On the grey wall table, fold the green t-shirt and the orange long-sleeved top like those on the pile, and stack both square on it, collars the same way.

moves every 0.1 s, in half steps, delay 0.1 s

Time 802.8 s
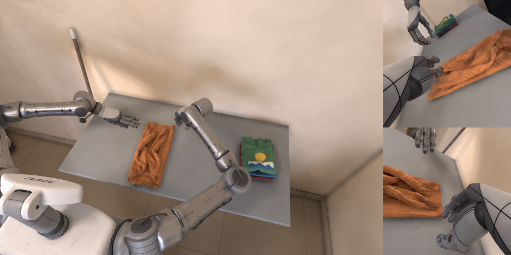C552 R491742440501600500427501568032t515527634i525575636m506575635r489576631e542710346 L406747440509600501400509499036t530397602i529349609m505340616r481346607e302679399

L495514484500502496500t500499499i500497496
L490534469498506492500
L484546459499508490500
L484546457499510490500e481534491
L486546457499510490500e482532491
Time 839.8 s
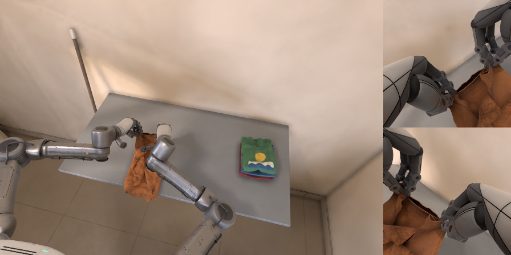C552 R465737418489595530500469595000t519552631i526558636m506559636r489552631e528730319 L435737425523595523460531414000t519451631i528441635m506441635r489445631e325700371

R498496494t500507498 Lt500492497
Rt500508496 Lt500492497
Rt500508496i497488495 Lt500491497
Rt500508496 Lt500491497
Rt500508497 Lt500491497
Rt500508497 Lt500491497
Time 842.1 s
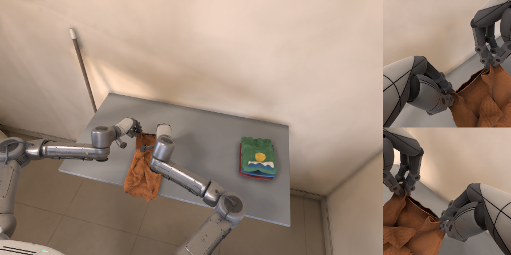C552 R465737418489595530500469595000t519551632i526558636m506559637r489552631e536712319 L435737425523595523460531414000t518451632i525439636m506441635r489447631e325700371

R494490470506500500500t500509497 L494490472506500498500t500490496
R492486459508500498500t500509497 L490486459508498496500t500490496
R490484457510500499500t500509497 L491484455508498496500t500490496
R490488457508500500500t500509496e511508485 L492486457508500496500t501486494i497514494m500506497
R490492457508502500500t500511496i496487495e511508485 L490492457506500496500t501483493i497516494m500507497
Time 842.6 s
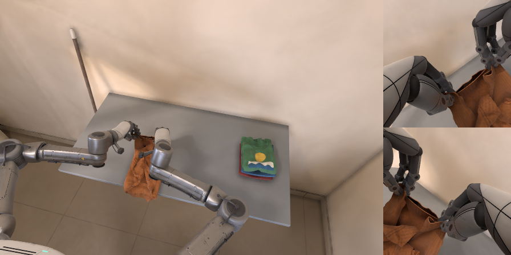C552 R463735411490593536500464593000t519551632i526559636m506559637r489552631e538714316 L433735418524593528461536415000t518451632i526440636m506441635r489447631e322701369

R490494457508500500500t500509496i497488495 L490496457506498496500t502480490i496518492m500508496
R490494457508500500500t500511496i497487495 L491494455508498496500t501482491i496516493
R491496455508500500500t500511496 L491496455508500496500t502480490i496517493e492510496
R491498455508500498500t500509496i496488495 L491500455508500496500t502477488i496520491m499510495
R491502455508500498500t500511495i496487495 L491502455508500496500t502479490i496518492m499509496
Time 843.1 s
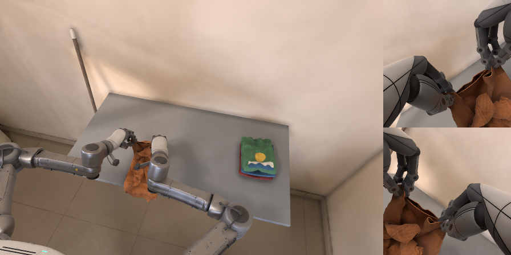C552 R461733399489589544501456590000t519552632i527559636m506560637r489552631e542719310 L431733406527589536463544418000t518451632i526441636m507441635r489447631e318705367

R490502457510500499500t501514493i496484494m500490495 L491502455508498496500t501487495i496513495m500506498
R490506457510500501500t500511496i497486495m500491496e505520482 L490504457508498496500t500490496i497511496m500505498
R490508457508500500500t501515493i496484493m500490495 L492508457506500496500t501487494i497514494m500506497
R490510457508500500500t501513494i496486494m499491495 L492510457506500496500t501483492i497517493m500507496
R490508459508500498500t500510496i497487495m499492496 L490510457508500496500t500490496i498512495m500505498e498522494
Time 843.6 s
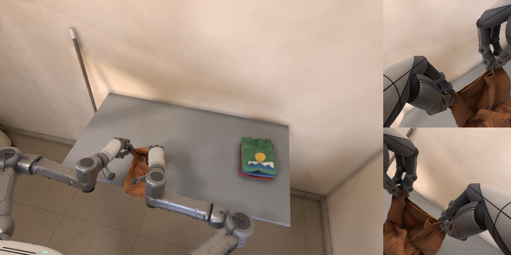C552 R459734390490586550501449586000t519551632i526559637m507559637r489552631e543723306 L429734396530586542466551421000t518451632i525440636m506441635r489447631e317711366

R489516451510502499500t501511495i497486495m500491496 L489516449510498497500t500490496
R486528437514502499500t500510496i497487495m500492496 L486528437514498495500t500490496
R486538429518500499500t501512495i496486495m500491496e497566454 L486538429516498495500t501486494i496513495m500506497
R486544431518500499500t501516493i495485494m500490495e495566448 L486544431516498493500t501483493i496515494m500507497
R488552437518500501500t502519491i495483492m500489494e493566442 L488550435516498493500t502479490i496517493m500508496
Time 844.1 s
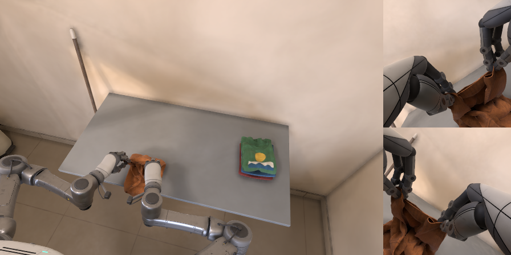C552 R456740376491579560501440580000t519551632i527558636m506559637r489552631e542736299 L426740382533579551469560427000t518451632i526441636m506441635r489447631e317723363

R487556443518500501500t502523488i495481491m499488493e492564437 L489558443516498493500t502476488i496520491m500509495
R490544459514500499500t503526486i495478490m499487493e495546452 L492546459512498495500t503473486i495521490m500511495
R495522482t503529484i494477489m499486492 L497522480506500498500t503472484i493520490m500511494
Rt503528484 Lt503472484i491518491r500501500
Rt502521490i494482492m500489494 L500500500t502480490i494515493m499509495
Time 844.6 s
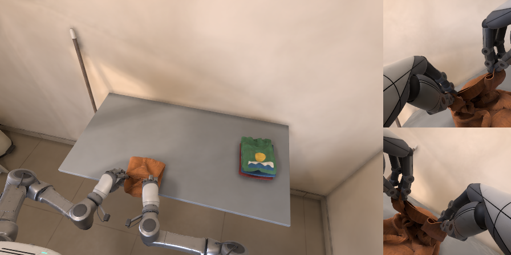C552 R454751364491571570501430571000t519551632i527557636m506558637r489552631e541749286 L424751371536571561474570434000t519450632i528443636m507441636r489447631e318738357

Rt501513495i495487495m501492496 Lt501488495i495511496m499507497
Rt500509496i496488495m501494496 Lt500491496i495509496m499506497
Rt500509496 Lt500491496
Rt500510496m500493496 Lt500490496
R498498498t500510496 Lt500490496
Rt500510496 Lt500490496
Rt500510496 Lt500490496
Rt500510496 Lt500490496
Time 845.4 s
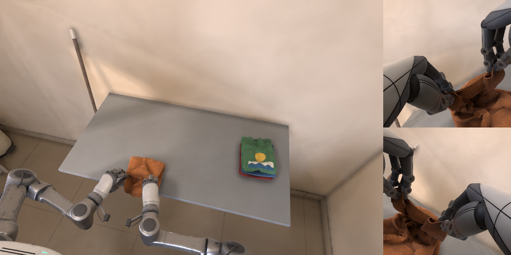C552 R454751365491571570501430571000t519552632i526559637m506558636r489552631e541749286 L424751371536571561473570434000t519451632i525440636m506441636r489448631e318737357

Rt500510496 Lt500490496
Rt500510496 Lt500490496
Rt500510496 Lt500490496
Rt500510496 Lt500490496
Rt500510496 Lt500490496
Rt500510496 Lt500490496
Rt500510496 Lt500490496
Rt500510496 Lt500490496
Rt500510496 Lt500490496
Rt500510496 Lt500490496
Rt500510496 Lt500490496
Rt500510496 Lt500490496
Rt500510496 Lt500490496
Rt500510496 Lt500490496
Rt500510496 Lt500490496
Rt500509496 Lt500490496
Rt500509496 Lt500490496
Rt500510496 Lt500490496
Rt500510496 Lt500490496
R498504494502500500500t500510496 L498504496502500500500t500490496
R499514488506500500500t500510496 L497514490504500498500t500490496
R497522484508500500500t500510496 L497524484506498496500t500490496e501520490
R497526482508500500500t500510496 L497526480508498496500t500490496
R497528484508500500500t500510496 L497528482508500496500t500490496
R497528486508500498500t500510496 L497528486506500498500t500490496
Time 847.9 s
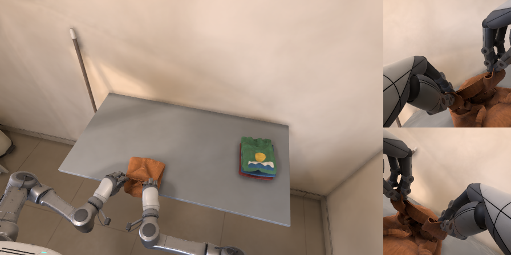C552 R453755362491568573502427568000t519552632i526559637m506558636r489552631e540753281 L423755369537568564475573437000t519451632i525440636m506441636r489448631e318741355

R497530488508500498500t500510496e499510482 L497528488506500498500t500490496
R499530490508500500500t500510496 L499528488508500496500t500490496
R499524490506500500500t500510496 L499524490t500490496
Rt500510496 Lt500490496
Rt500510496 Lt500490496
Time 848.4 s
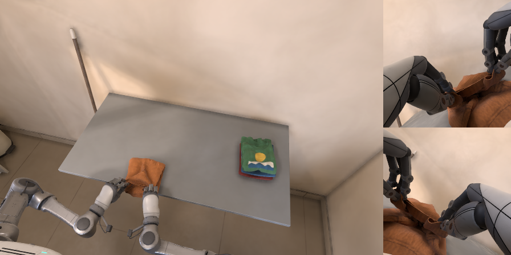C552 R453762360491562578501422563000t519552632i526559637m506558636r489552631e539756276 L423762366538563568477578441000t519451632i525440636m506441636r489448631e318747350

Rt500510496 Lt500490496
Rt500510496 Lt500490496
Rt500510496 Lt500490496
R500500498t500510496 Lt500490496
R500500500t500510496 L500498498502498500500t500490496
Rt500510496 Lt500490496e504498504
Rt500510496 Lt500490496
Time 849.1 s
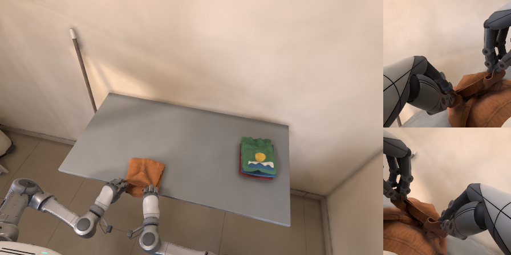C552 R453763360491562578501422563000t519552632i526559637m506558636r489552631e540756275 L423762366538562568477578442000t519451632i525440636m506441636r489448631e318748350

Rt500510496 Lt500490496
Rt500510496 L498500498t500490496
Rt500510496 Lt500490496
Rt500510496 Lt500490496
R500504494506500500500t500510496 L498504498506500496500t500490496
R499512488512500499500t500510496 L496512496512502495500t500490496
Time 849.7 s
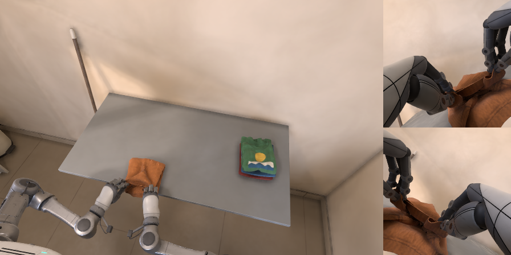C552 R453763359491561579501421561000t519552632i526559637m506558637r489552631e539757275 L423763366538561570478579443000t519451632i525440636m506441636r489448631e318748350

R499516486516500499500t500510496 L496518494514502495500t500490496
R499518486518500499500t500510496 L494518492514502493500t500490496
R499518486518500499500t500510495 L494518492514500493500t500490496
R499516486516500501500t500510495 L496516494514500495500t500490496e502508496
R499510490510500501500t500510495 L498510496510502497500t500490496e504502502
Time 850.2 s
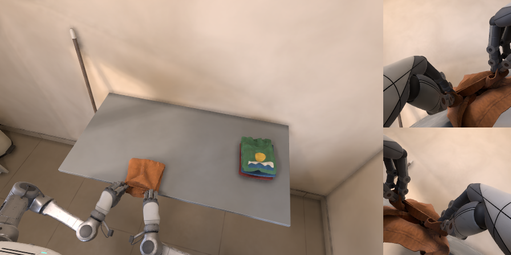C552 R453767356492548587501413549000t519551632i526559636m506557636r489552631e538760269 L422767365542549576482587454000t519451632i526440636m506441636r489448631e317751347

Rt500510495 Lt500490496
Rt500510496 Lt500490496
Rt500511496 Lt500490496
Rt500511496 Lt500490496
Rt500509496 Lt500490496
R500496498t499502499i498493497m500497498r500504500 Lt500490496
R500494498502500500500t499495501i498497498m500500498r500506500 Lt500490496
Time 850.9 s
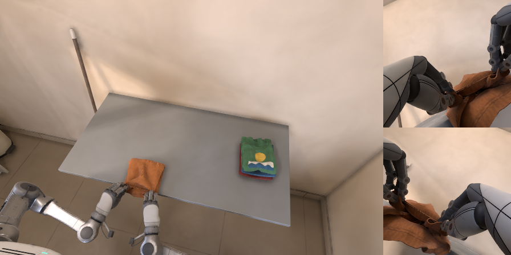C552 R453768356492547588501412547000t519551632i526558636m506557636r489552631e538760269 L422768365543547577482588456000t519451632i525440636m506441636r489448631e317751348

R498492498t498488502i500505500m500505499r500511500 Lt500490496
R498492500502500500500t498490502i499500499m500502499r500505500 Lt500490496
R498492500504500500500t498489501i499503499m500505500r500506500 Lt500490496
R498492500t499496500i499501499m500502500r500502500 Lt500490496
Rt499496500i500505500m500505500r500505500 Lt500490496
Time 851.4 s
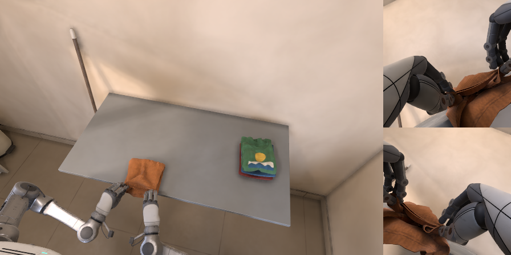C552 R453766356492545589501411546005t517540634i525560635m506561635r489561631e538760269 L422768365543547577482588456000t518451632i525440636m506441636r489448631e317751348

R498494498502500498500t500499500i500503500m500502500r500502500 Lt500490496
R498492494504500498500t499496500i500506500m500505500r500505500 Lt500490496
R498492492504500500500t500498500i500503500m500502500r500503500 Lt500490496
R497494490504502500500t499495500i500505500m500505500r500506500 Lt500490496
R497494490t500498500i500502500m500502500r500502500 Lt500490496
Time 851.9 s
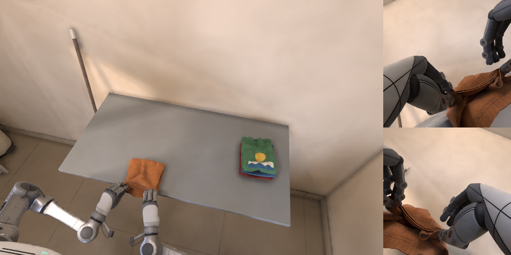C552 R453764356492543590501410543017t516534634i525567635m506567635r489568631e538761269 L422768365543547577482588456000t518451632i525440636m506441636r489448631e317751348

R497494490504500498500t499495500i500505500m500505500r500505500e500498504 Lt500490496
R496494492504500498500t500498500i500502500m500502500r500502500e500496504 Lt500490496
R496494492504502500500t499495500i500505500m500505500r500505500e498502502 Lt500490496
R497494490504502500500t500498500i500502500m500502500r500502500 Lt500490496
R495496488506500500500t499495500i500505500m500505500r500504500 Lt500490496
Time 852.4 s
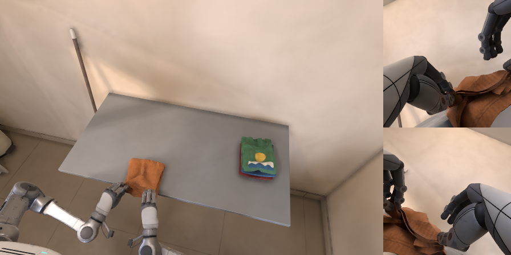C552 R452763354493540591501409540026t515530634i525572635m506571635r489573631e537761269 L422768365543547577482588456000t518451632i525440636m506441636r489448631e317750348

R493498486506500500500t500498500i500502500m500502500r500501500 L498498498t500490496
R493500486506500498500t499495500i500504500m500505500r500505500 Lt500490496
R493502486506500498500t500498500i500501500m500502500r500502500 Lt500490496
R493500486506500500500t499495500i500505500m500505500r500505500 Lt500490496
R493500488506500500500t500498500i500502500m500502500r500502500 Lt500490496
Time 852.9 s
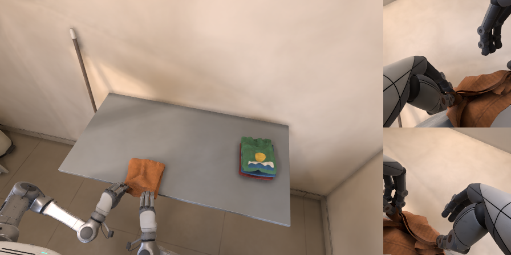C552 R451763351494536593501407536037t514524634i525577635m506577635r489578631e536763268 L422768364543547577482588456000t518451632i525440636m506441636r489448631e317751348

R493500488506500500500t499495500i500505500m500505500r500505500 Lt500490496
R495504488506500500500t500498500i500501500m500501500r500501500 Lt500490496
R497510488508500498500t499495500i500505500m500504500r500504500 Lt500490496
R497516488510500499500t500498500i500502500m500501500r500501500 Lt500490496
R497520488510500501500t499495500i500505500m500505500r500505500 Lt500490496
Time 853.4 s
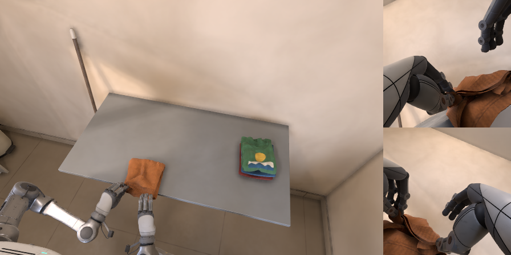C552 R449764348494530595501405530046t514520634i525582635m506582635r489582631e535764266 L422768364543547577482588456000t518451632i525440636m506441636r489448631e317751348

R497520488508502500500t500499500i500501500m500502500r500502500 Lt500490496
R499520490508502498500t499496500i500504500m500505500r500505500 Lt500490496
R499520490510502499500t500499500i500501500m500501500r500502500 Lt500490496
R497520490510500499500t499495499i500505500m500504500r500505500 Lt500490496
R498520494508500500500t500498499i500502500m500501500r500501500 Lt500490496
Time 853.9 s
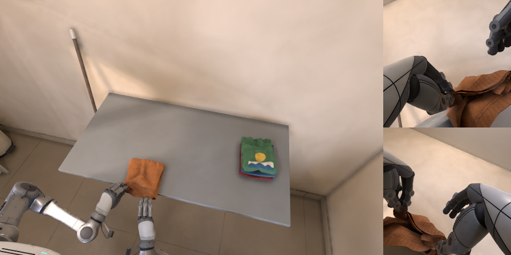C552 R449769345495521598500402521055t513515634i525586635m506587635r488588631e532767265 L422768364543547577482588456000t518451632i525440636m506441636r489448631e317751348

R502522504t499495500i500505500m500504500r500504500 Lt500490496
R503524514t500499500i500501500m500502500r500501500 Lt500490496
R503524520t499496500i500504500m500505500r500505500e495500518 Lt500490496
R505524520t500499500i500501500m500502500r500501500 Lt500490496
R505526518t499496500i500505500m500504500r500504500 Lt500490496
